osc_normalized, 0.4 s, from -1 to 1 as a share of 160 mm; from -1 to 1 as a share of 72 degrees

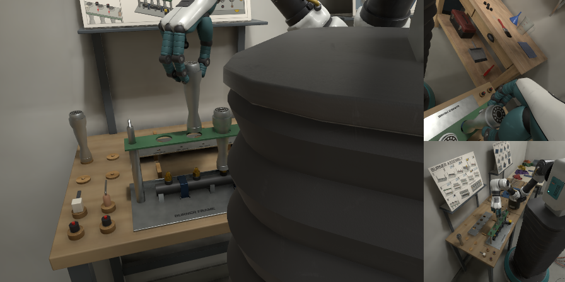R 340 -174 263, 0 0 -100, 30 96 0, 31, tips 15 23 124, 24 70 125, 6 70 125, -10 43 56, -22 41 51. Base. Camera 50 298 393, 42 -79 -44, -89 -46 -2

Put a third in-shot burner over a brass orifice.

[-0.005, -0.005, -0.055, 0.007, -0.002, 0.000, 0.65, 0.000, 0.000, 0.000, 0.000, 0.000, 0.000, 0.000, 0.000, 0.000, 0.000, 0.000, 0.000, 0.000, 0.000, 0.000, 0.000, 0.000, 0.000]
